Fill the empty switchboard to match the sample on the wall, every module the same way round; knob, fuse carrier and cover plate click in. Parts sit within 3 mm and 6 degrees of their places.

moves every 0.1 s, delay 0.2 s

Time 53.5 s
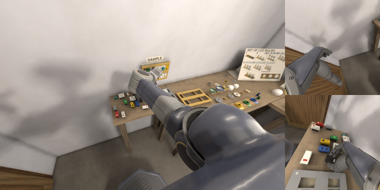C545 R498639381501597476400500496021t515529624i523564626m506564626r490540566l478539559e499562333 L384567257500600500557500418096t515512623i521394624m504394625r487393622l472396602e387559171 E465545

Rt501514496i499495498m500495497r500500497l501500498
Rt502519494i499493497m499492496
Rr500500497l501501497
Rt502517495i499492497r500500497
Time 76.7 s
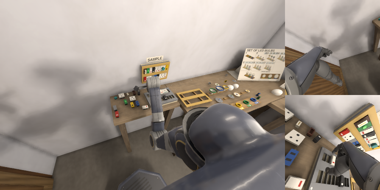C545 R514628386519598509486493599037t515511624i515583625m506543574r490540566l479539559e524628298 L384567257500600500557500418096t515512623i521394624m504394625r487393622l472396602e387559172 E465545

R466501523502505496500t500501500i500498500m501500500r500501500l500499500
R474505517502504497500i500501500m500500501
R482509512502502498500r500500501l500500501
R491510506501501499500
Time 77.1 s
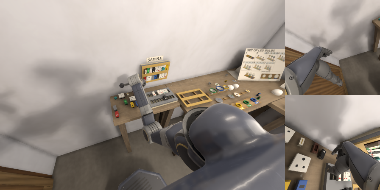C545 R499628395526596510494491599027t515518624i516576625m506544572r490541565l479539558e515622305 L384567257500600500557500418096t515512623i521394624m504394625r487393622l472396602e387559172 E465545

R499509502
R502506500
R502502499
R501500499
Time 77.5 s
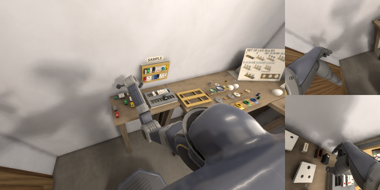C545 R493633399529595511496489599032t515514624i515579625m506544574r490541566l478539559e513621306 L384567257500600500557500418096t515512623i521394624m504394625r487393622l472396602e387559171 E465545

hold
R501500500
R502504501500499500500
R502508503500498500500
R501511503
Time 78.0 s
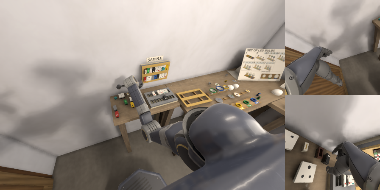C545 R493633399529595511496489599033t515514624i515579625m506544574r490541566l478539559e514621306 L384567257500600500557500418096t515512623i521394624m504394625r487393622l472396602e387559172 E465545

R500512503
R500509502
R501505502
hold
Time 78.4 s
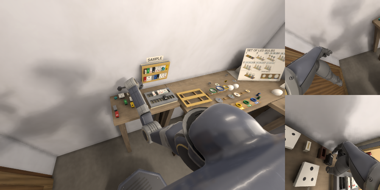C545 R493638401529595512495490599033t515514624i515579625m506544574r490541566l478539559e514622305 L384567257500600500557500418096t515512623i521394624m504394625r487393622l472396602e387559172 E465545

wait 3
Rt500505500i500496500
Rt500506500i500495500
hold
R501500499t500504500i500495500
